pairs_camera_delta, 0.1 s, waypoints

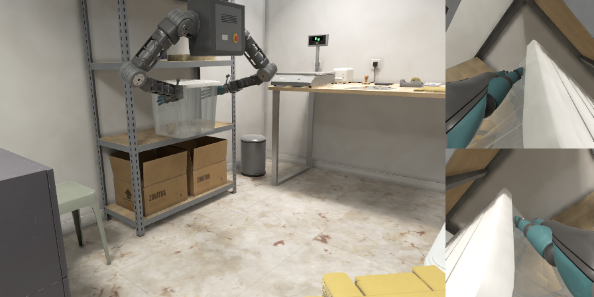R -120 -377 2453, -73 44 -52, -59 -5 80, 35, tips 62 98 79, 27 143 97, 4 154 102, -18 145 98. L -301 -315 2199, 29 3 96, 95 -9 -29, 34, tips 60 -99 78, 26 -144 97, 4 -153 101, -18 -145 98. Base. Camera 1101, -2 -97 -24

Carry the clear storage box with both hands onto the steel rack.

R: position x=-15 y=-10 z=+32 rotation rx=+1.9 ry=-4.5 rz=-1.1 grip=+4 thumb thumb_x=+9 thumb_y=-4 thumb_z=-2 index index_x=+0 index_y=+0 index_z=-1 ring ring_x=+0 ring_y=+0 ring_z=+0 | L: position x=-20 y=-14 z=+36 rotation rx=-0.8 ry=-3.3 rz=+0.8 grip=+8 thumb thumb_x=+14 thumb_y=+8 thumb_z=-1 index index_x=+0 index_y=+0 index_z=+0 middle middle_x=-1 middle_y=+0 middle_z=+0 ring ring_x=+0 ring_y=-1 ring_z=-1 | base forward=+0 left=+0 turn_left=+0.0
